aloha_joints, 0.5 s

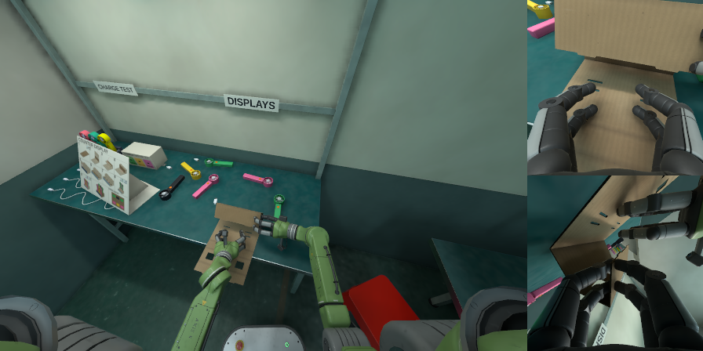R joints 0 -12 20 82 99 -79 -115, 512 24 89, 40 89 -22, -68 45 58, 0, tips 19 -7 146, 18 5 145, -18 3 145, -18 -8 147. L joints -16 -25 0 118 -5 -46 122, 480 130 30, 83 -5 -55, -6 -100 0, 56, tips 18 36 147, 18 -36 147, -18 -35 146, -18 35 146. Torso joints 717. Base. Camera 109 -1 768, 71 -1 -70, -2 -100 0
[-0.281, -0.428, 0.003, 2.068, -0.082, -0.807, 2.134, 0.44, 0.018, 0.036, 0.147, 0.018, -0.036, 0.147, -0.018, -0.035, 0.146, -0.018, 0.035, 0.146, 0.006, -0.202, 0.351, 1.426, 1.721, -1.376, -2.016, 0.00, 0.019, -0.007, 0.146, 0.018, 0.005, 0.145, -0.018, 0.003, 0.145, -0.018, -0.008, 0.147, 0.717, 0.000, 0.000, 0.000]

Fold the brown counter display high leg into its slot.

[-0.274, -0.421, -0.008, 2.041, -0.077, -0.795, 2.128, 0.44, 0.018, 0.036, 0.147, 0.018, -0.036, 0.147, -0.018, -0.043, 0.148, -0.018, 0.045, 0.148, 0.066, -0.033, 0.401, 1.196, 1.909, -1.658, -1.348, 0.02, 0.019, -0.009, 0.146, 0.018, 0.009, 0.145, -0.018, 0.007, 0.145, -0.018, -0.011, 0.147, 0.717, 0.000, 0.000, 0.000]
